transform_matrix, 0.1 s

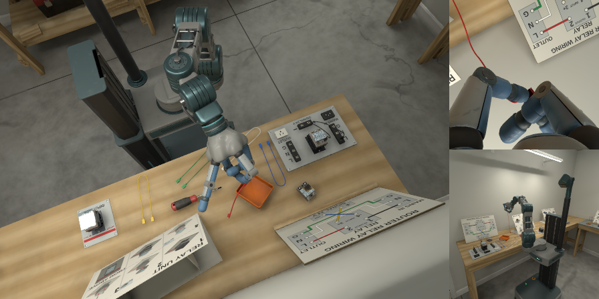R 156 -542 1238, 14 -78 -61, 33 -54 77, 0, tips 0 -4 138, -23 0 98, 0 13 133, -131 0 131. Base. Camera 77 -739 1996, 8 38 -92, 93 -37 -7
matrix: 0.933 0.334 0.136 0.156 0.308 -0.541 -0.782 -0.542 -0.187 0.772 -0.608 1.238; gripper: 0.000; thumb: 0.000 -0.004 0.138; index: -0.023 0.000 0.098; middle: 0.000 0.013 0.133; ring: -0.131 0.000 0.131
base: 0.000 0.000 0.000

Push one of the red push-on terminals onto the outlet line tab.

matrix: 0.832 0.524 0.181 0.178 0.438 -0.422 -0.794 -0.535 -0.340 0.740 -0.581 1.249; thumb: 0.000 -0.001 0.136; middle: 0.000 0.009 0.131
